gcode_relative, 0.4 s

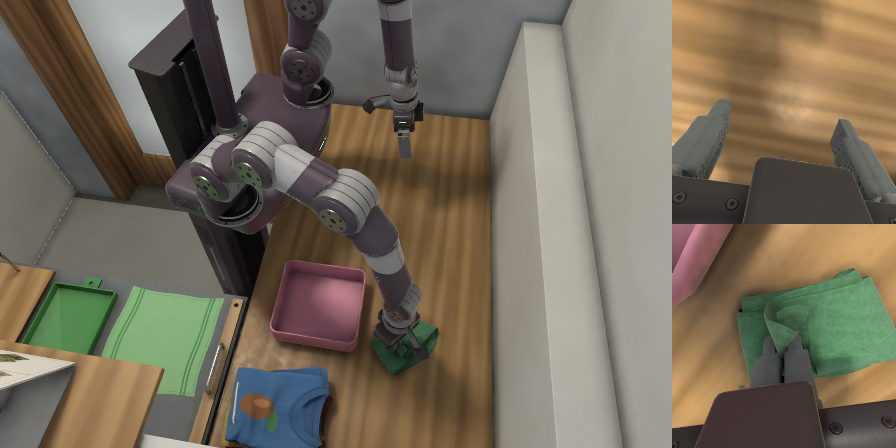R 473 -240 841, 1 0 -100, 45 89 0, 7. L 324 236 1004, 18 3 -98, 24 -97 1, 92. Base. Camera 525 -672 1957, -23 51 -83, 91 40 -1

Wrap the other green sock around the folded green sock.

T1 G91 G1 X-5.8 Y-12.5 Z-2.0 A0.1 B0.1 C0.1 S34.0
